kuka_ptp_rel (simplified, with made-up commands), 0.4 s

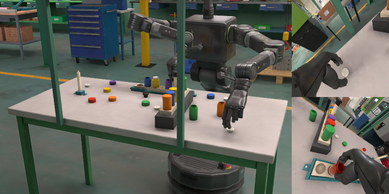R joints 112 14 -105 127 64 -91 123, 382 -4 89, 0 0 -100, 99 -14 0, 31, tips 15 22 124, 23 68 125, 6 69 125, -10 43 56, -22 41 51. L joints 90 49 -89 57 81 -48 13, 679 429 43, 0 0 -100, -100 -4 0, 51, tips 15 -14 124, 24 -80 126, 7 -80 125, -10 -40 66, -22 -39 60. Torso joints 218. Base. Camera 1934 921 632, -76 -56 -34, -58 81 -3

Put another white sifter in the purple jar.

R: PTP_REL {A1 -0.55, A2 -0.33, A3 -0.46, A4 -0.36, A5 -0.70, A6 0.15, A7 0.19}
R: GRIP(16.3)
L: PTP_REL {A1 -2.54, A2 -0.73, A3 0.32, A4 -1.36, A5 -0.23, A6 2.34, A7 -0.40}
L: GRIP(35.1)
L: SET_thumb({thumb_x 0.2, thumb_y -7.2, thumb_z 0.1})
L: SET_index({index_x 0.1, index_y 11.9, index_z 0.1})
L: SET_middle({middle_x -0.1, middle_y 8.9, middle_z 0.0})
